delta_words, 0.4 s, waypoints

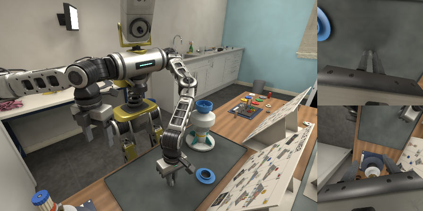R -196 303 382, 0 100 0, 93 0 -38, 70. L 35 549 419, 0 100 -1, -86 -1 -51, 15. Base. Camera 578, -1 44 90, 100 3 0

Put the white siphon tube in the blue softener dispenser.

R right 0 L right 15 up 97 away 22 tipaway 0 close 15 B500500500
